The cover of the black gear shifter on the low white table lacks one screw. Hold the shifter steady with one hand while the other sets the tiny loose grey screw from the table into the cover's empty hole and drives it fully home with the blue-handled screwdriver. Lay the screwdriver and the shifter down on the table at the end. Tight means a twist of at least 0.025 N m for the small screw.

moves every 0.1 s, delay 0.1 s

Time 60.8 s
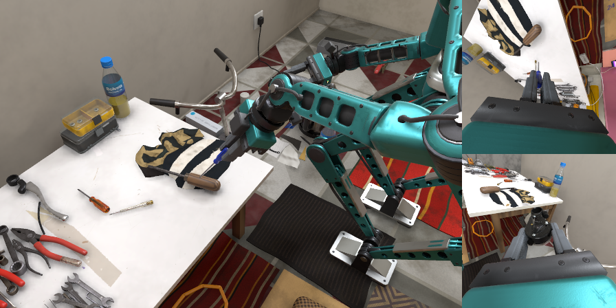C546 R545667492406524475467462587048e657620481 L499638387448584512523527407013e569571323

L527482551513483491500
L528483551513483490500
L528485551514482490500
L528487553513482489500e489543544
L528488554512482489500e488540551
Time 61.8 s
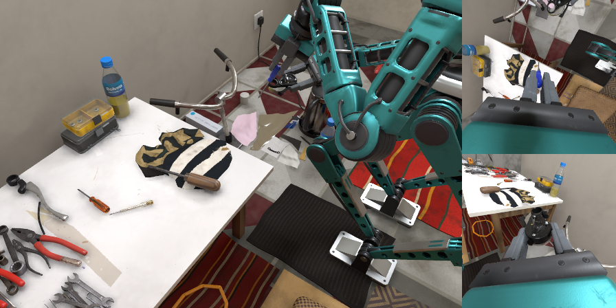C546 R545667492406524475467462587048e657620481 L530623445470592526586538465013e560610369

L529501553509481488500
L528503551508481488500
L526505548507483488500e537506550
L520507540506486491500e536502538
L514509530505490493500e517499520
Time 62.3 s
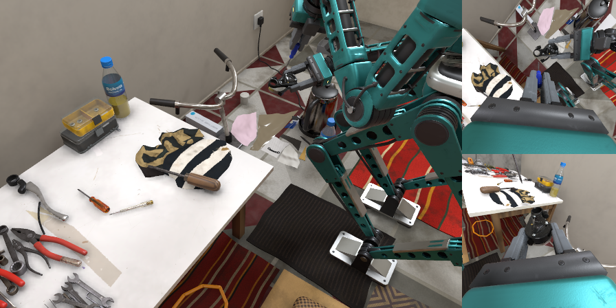C546 R545667492406524475467462587048e657620481 L545624474482593532598518503013e575618401

L507512519503494496500e503499506
L502513512501497498500e501500501
L500512507e502501499
L499511504e501501498
L499508502
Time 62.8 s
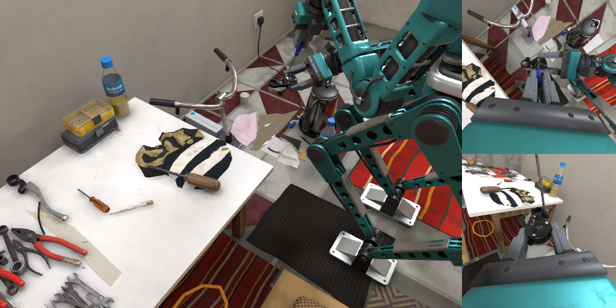C546 R545667492406524475467462587048e657620481 L549631484485593534598511515013e580618407

L499505501
hold
hold
hold
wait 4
L499502502
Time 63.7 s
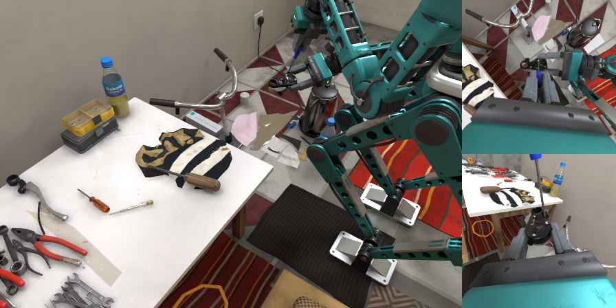C546 R545667492406524475467462587048e657620481 L548633485485593534598511515013e580618406

L498504503
hold
hold
L500500500
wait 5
L500500499
L500500499501500500500
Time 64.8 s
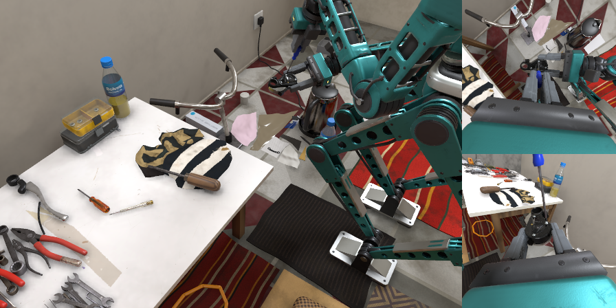C546 R545667492406524475467462587048e657620481 L548634486485593534598511515013e580618406

hold
hold
hold
L499503501
L499506502
hold
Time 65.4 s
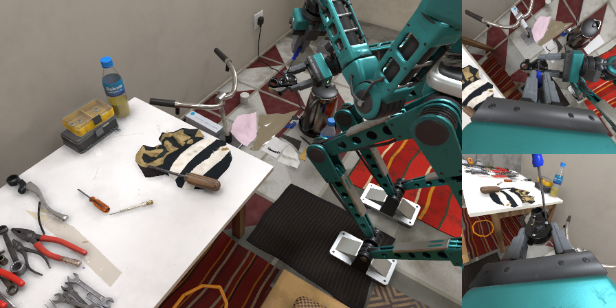C546 R545668492406524475468462587048e657620481 L548635486485593535598510515013e580618406

hold
hold
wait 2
L501502501496520507500e496500499
L502502501493539515500
L502503500492546518500
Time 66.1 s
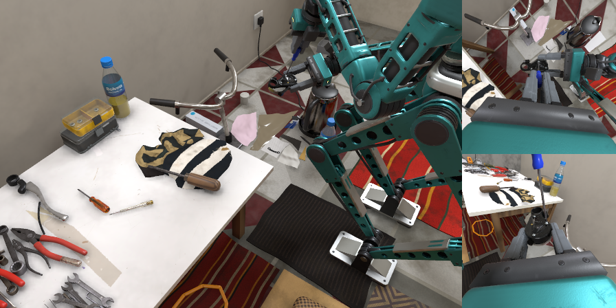C546 R545668492406524475467463587048e657620481 L548635486485593534599515503013e579618406

L502503500492547518500
L501503499492547517500
L501503499492547517500e465489488
L501503498492547518500
L500503498493547518500
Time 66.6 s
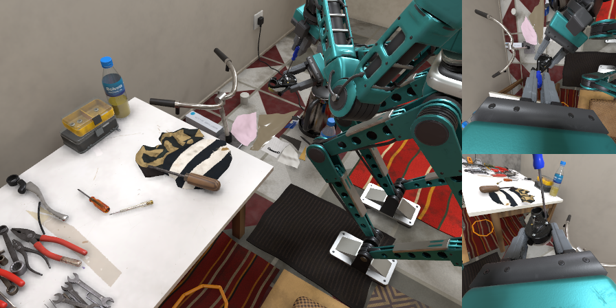C546 R545668492406524475467463587048e657620481 L549635485485593534555536425013e563614400

L499504498492547518500
L499503498492547518500e469481494
L499503498492547517500
L498503498492547517500
L498503499492547518500
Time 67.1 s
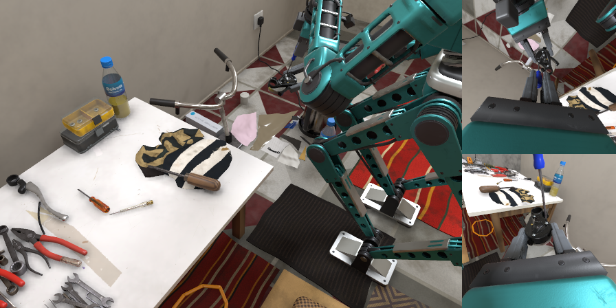C546 R545668492406524475468463587048e657620481 L549636484485593534456525414013e543603395

L498503499492547518500
L498503499492547518500
L497502499492547518500e478477501
L497502499492547517500
L497502500492547517500
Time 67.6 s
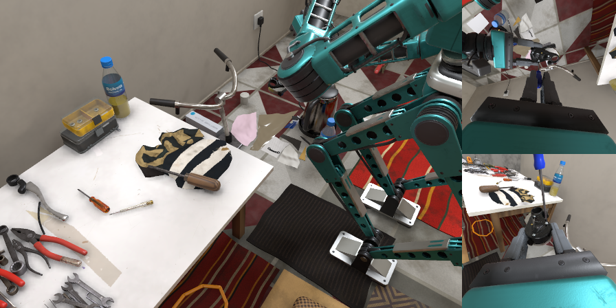C546 R545668492406524475468463587048e657620481 L548636483484593534402491481013e532591395

L497502501492547518500
L497502501492548518500
L497502501492547518500
L498502502492546518500
L498501502492547518500
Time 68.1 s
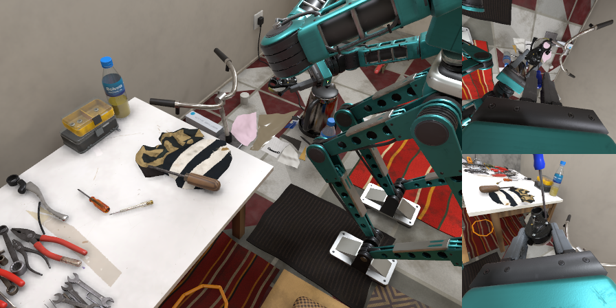C546 R545668492406524475468463587048e657620481 L547636484485593534432465564013e525580398

L498501502492547518500e490477509
L498502503493547518500
L499502503493547518500
L499501503493547518500
L500501503493547519500
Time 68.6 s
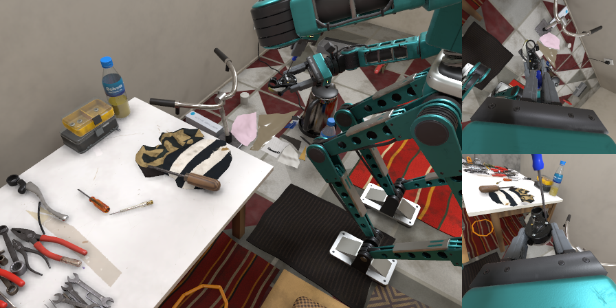C546 R545668492406524476468463587048e657620481 L547636485485593534510467594013e521571402

L500502503493547519500
L501502503492547518500
L501502502492547518500
L501502502493547518500e499475515
L501502501493547518500
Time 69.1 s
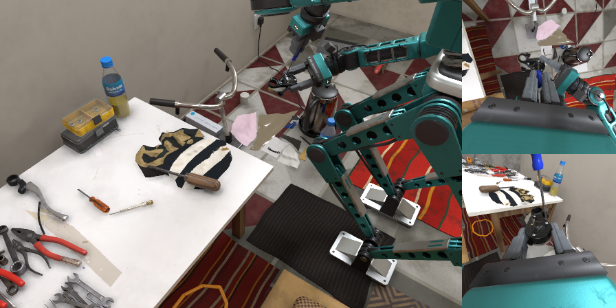C546 R545668492406524476468463587048e657620481 L547635486485593534586496550013e519559408

L502502501492547518500
L502503501492548518500
L502503500492548518500
L502503499493547517500e507474518
L501503499493547517500
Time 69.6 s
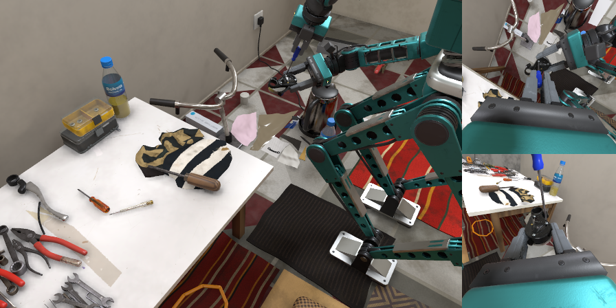C546 R545668492406524476468463587048e657620481 L549636486485593534589528463013e520546417

L502503500493547518500e521459534
L502503500493544517500e538446549
L499502499495528511500e532461535
hold
hold
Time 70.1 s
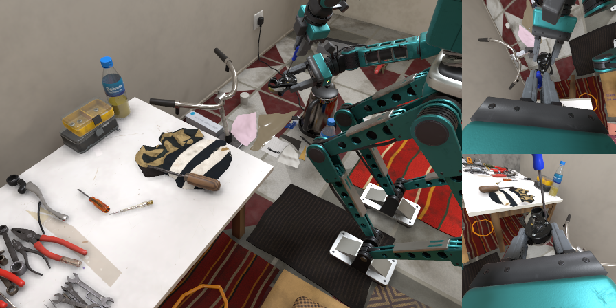C546 R545668492406524475468463587048e657621481 L549636485485593534527537411013e533524434

hold
L499499499
L500496498
L500495498
L500496499500497499500
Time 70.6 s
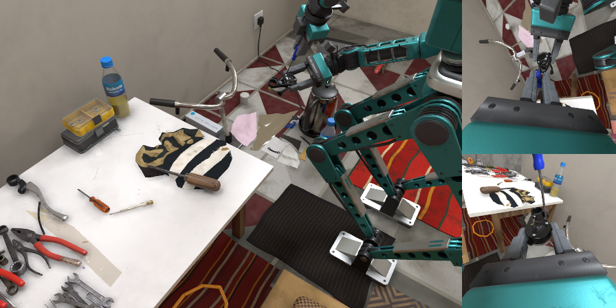C546 R544667492406524475467462587048e657621481 L549635485485593534527537411013e533523434

L500497500503481493500
L500498502506463486500
L499500501508455483500
L498500501508453483500
L498499501508454483500e481532475
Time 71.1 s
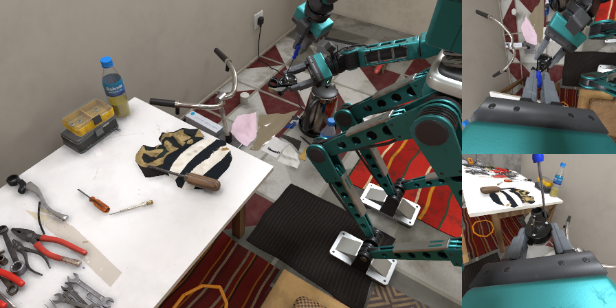C546 R545667492406524475467462587048e657621481 L549634485485593534576533445013e525531425

L498499501508454483500e483537474
L497500500508454483500
L497500500508454483500
L497500500507454483500
L498500500507454483500
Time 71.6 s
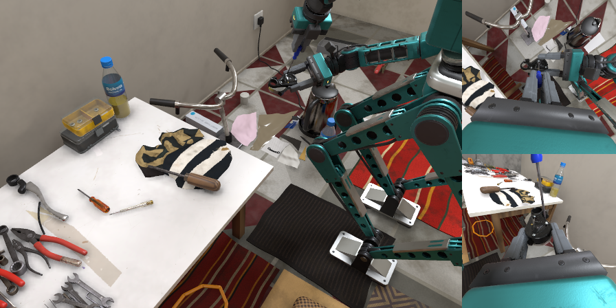C546 R545667492406524475467462587048e657620481 L548634485485593534595504530013e519547413

L498500499508454483500
L498500498508453483500
L499500498508454483500
L499501498508454483500
L500501498508454483500
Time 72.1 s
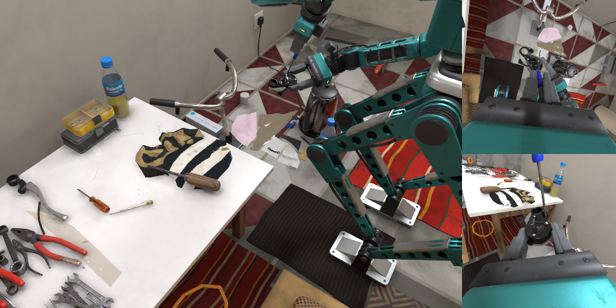C546 R545667492406524475467462587048e657620481 L547633484485593535533472590013e519560405

L500501498508453483500
L501501498507453483500
L501501498507454483500e505520492
L501501498508454483500
L502501498508454483500
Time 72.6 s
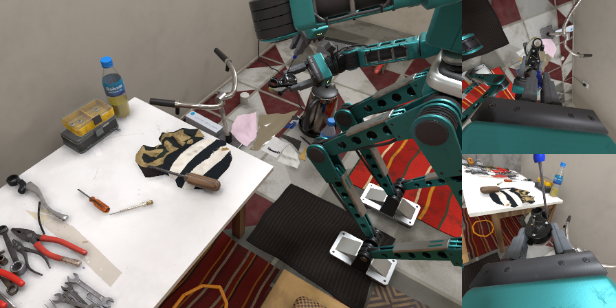C546 R545667492406524475467462587048e657620481 L547634483484593534451463579013e521570401

L502501499508454483500e507519493
L502501499508453483500
L502500500508453483500
L503500500508454483500
L503500501508454483500
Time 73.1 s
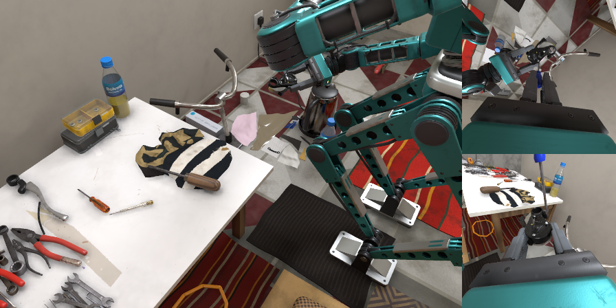C546 R545667492406524475467462587048e657621481 L548634483484593534401485493013e527584397

L503500501508454483500e513519498
L502500501508454483500
L502500501508454483500
L502500502508454483500
L501500503508453483500e518519501
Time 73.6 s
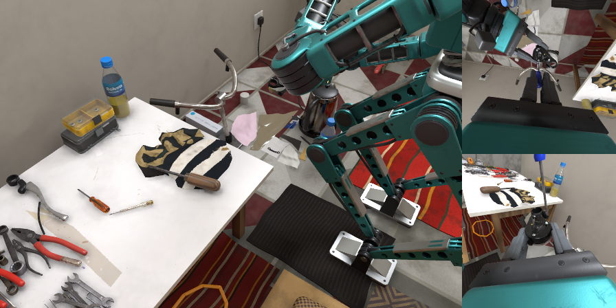C546 R545667492406524475467462587048e657620481 L549634483484593534444520420013e536596395

L500500503508453483500
L500499502508454483500
L500499502508454483500
L500499502508454483500e523518504
L499499502508453483500
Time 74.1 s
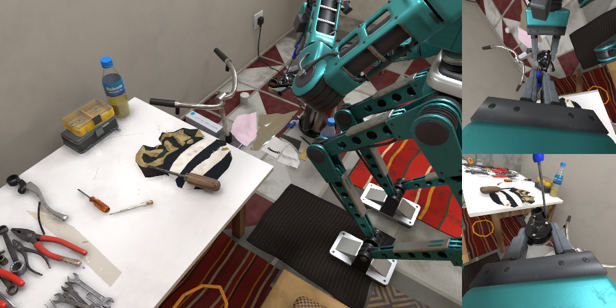C546 R545667492406524475467462587048e657620481 L549634484484593534525537411013e545604396

L498499502508454483500
L499499502507454483500e528515507
L498499502507454483500e536516510
L498499502508454483500e559520517
L498500500507457485500e567517521
